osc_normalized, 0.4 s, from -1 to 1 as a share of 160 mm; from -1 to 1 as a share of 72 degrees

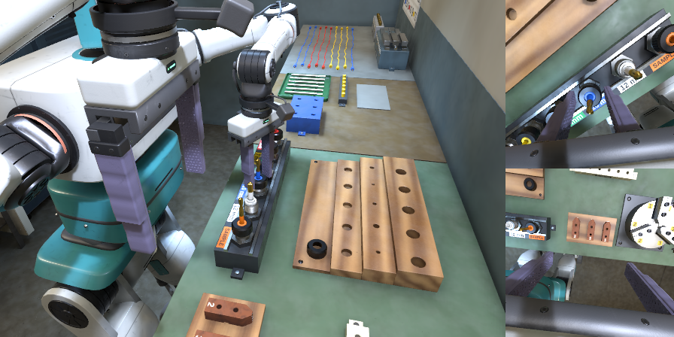R 307 -256 328, 0 0 -100, 0 -100 0, 128. L 316 105 100, 1 0 -100, -46 -89 0, 50. Base. Camera 479 -535 581, -22 79 -57, 97 25 -2

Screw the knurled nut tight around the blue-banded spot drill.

[0.000, 0.000, 0.000, 0.000, 0.000, 0.000, -1.00, 0.000, 0.000, 0.000, -0.001, 0.001, 0.652, 0.21, 0.000, 0.000, 0.000]
